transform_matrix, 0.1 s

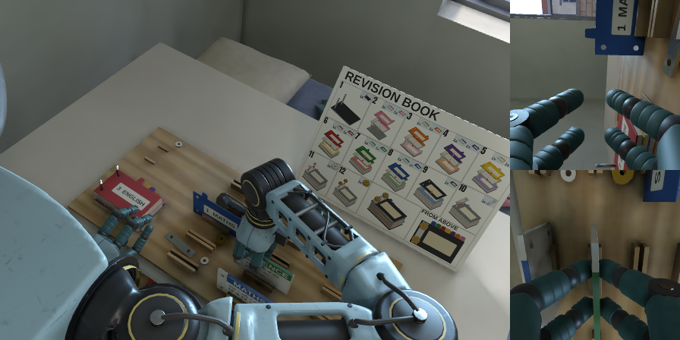R 370 -225 97, 0 0 -100, 100 -8 0, 0, tips 19 -7 130, 19 8 131, -19 9 131, -19 -6 131. L 322 10 90, 99 -9 -5, -5 -1 -100, 17, tips 18 17 131, 19 -17 131, -19 -17 131, -19 16 131. Base. Camera -67 -373 897, 60 24 -77, 47 -88 9
right matrix: 0.081 0.997 -0.001 0.370 0.997 -0.081 -0.002 -0.225 -0.002 -0.001 -1.000 0.097; gripper: 0.000; thumb: 0.019 -0.007 0.130; index: 0.019 0.008 0.131; middle: -0.019 0.009 0.131; ring: -0.019 -0.006 0.131
left matrix: -0.086 -0.054 0.995 0.322 -0.996 -0.014 -0.087 0.010 0.018 -0.998 -0.052 0.090; gripper: 0.017; thumb: 0.018 0.017 0.131; index: 0.019 -0.017 0.131; middle: -0.019 -0.017 0.131; ring: -0.019 0.016 0.131
base: 0.000 0.000 0.000

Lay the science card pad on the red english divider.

right matrix: 0.080 0.997 -0.014 0.370 0.997 -0.080 0.001 -0.219 0.000 -0.014 -1.000 0.152; thumb: 0.019 0.015 0.116; index: 0.019 -0.027 0.106; middle: -0.019 -0.024 0.106; ring: -0.019 0.028 0.105
left matrix: -0.153 0.106 0.983 0.309 -0.988 0.007 -0.154 0.018 -0.023 -0.994 0.104 0.100
